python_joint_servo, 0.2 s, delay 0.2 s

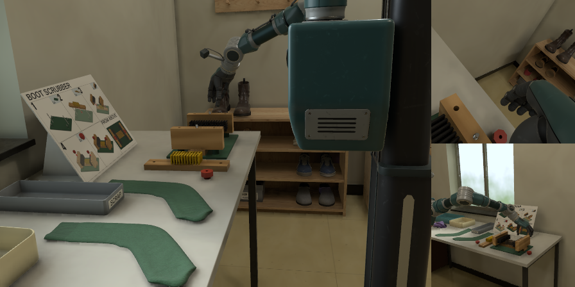R joints 11 111 -40 84 85 -34 66, 424 -682 904, 18 8 -98, 47 -88 1, 76, tips 15 1 124, 21 92 126, 4 92 126, -13 93 121, -28 94 107. Torso joints 603. Base. Camera 72 806 1176, 22 -94 -27, -97 -22 -5
arm.servo_j([0.185, 1.943, -0.693, 1.472, 1.478, -0.589, 1.156])
arm.gripper.move(0.076)
arm.move_thumb(0.015, 0.001, 0.124)
arm.move_index(0.021, 0.092, 0.126)
arm.move_middle(0.004, 0.092, 0.126)
arm.move_ring(-0.013, 0.093, 0.121)
arm.move_little(-0.028, 0.094, 0.107)
torso.move(0.603)
base.move(0.000, 0.000, 0.000)

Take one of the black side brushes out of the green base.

arm.servo_j([0.221, 1.878, -0.624, 1.654, 1.075, -0.894, 1.945])
arm.move_index(0.021, 0.093, 0.126)
arm.move_middle(0.004, 0.093, 0.125)
arm.move_little(-0.028, 0.094, 0.108)
